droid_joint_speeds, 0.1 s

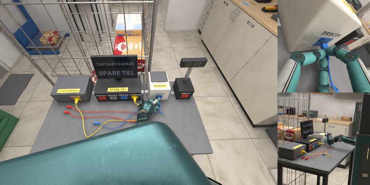R joints -79 -3 101 -11 -31 105, 279 439 44, 82 48 -32, 56 -80 21, 4, tips 0 -5 150, 12 7 153, -12 7 154. Torso joints 639. Base. Head 74 54. Camera 48 66 725, 16 56 -81, 96 -27 0

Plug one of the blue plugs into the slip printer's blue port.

[-0.01, 0.12, 0.24, 0.10, -0.68, -0.10, 1.00, 0.000, 0.009, -0.009, -0.010, -0.005, -0.010, 0.010, -0.005, -0.010, 0.000, 0.000, 0.000, 0.00, 0.00, 0.00]
